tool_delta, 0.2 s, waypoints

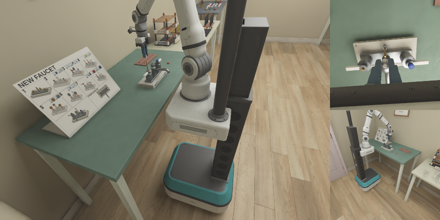R -163 422 1072, -1 100 1, 39 0 92, 14. Base. Camera 1457, -5 64 76, 100 8 0

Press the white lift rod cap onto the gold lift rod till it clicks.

R500501517500500500494 B500500500
